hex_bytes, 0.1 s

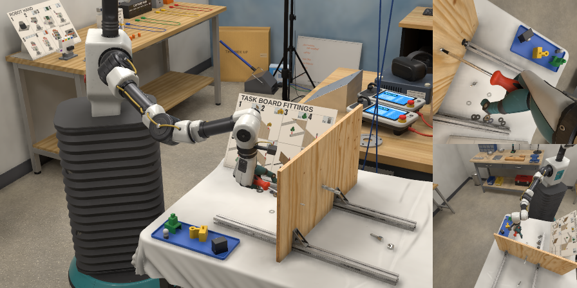R 110 968 1684, 47 73 50, -54 69 -49, 0, tips 53 16 119, 18 28 75, 5 34 68, -9 34 62, -24 37 53. Base. Camera 1853, -1 44 90, 100 3 0

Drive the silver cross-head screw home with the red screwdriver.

8047DE7FD8A680D82EFDA800800800800800800800800800800800800800800800800800800
